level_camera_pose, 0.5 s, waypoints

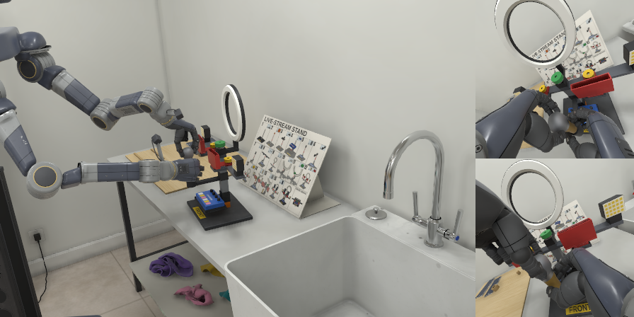R -216 625 1590, -7 42 90, 100 0 7, 17, tips 13 29 124, 18 62 126, 3 62 125, -14 57 122, -27 58 109. L -218 569 1592, -1 100 0, -69 -1 -72, 32, tips 16 -23 124, 24 -70 126, 6 -70 125, -10 -40 61, -21 -40 55. Base. Camera 828, -3 36 93, 100 8 0
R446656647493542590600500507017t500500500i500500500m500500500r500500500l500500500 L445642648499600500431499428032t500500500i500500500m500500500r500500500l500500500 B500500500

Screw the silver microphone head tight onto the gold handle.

R446657648493542590600500508003t503532486i501478491m502491496r500498499l500501500 L446642648500600500409500459018t500481495i498512497m500508498r500499497l500498496
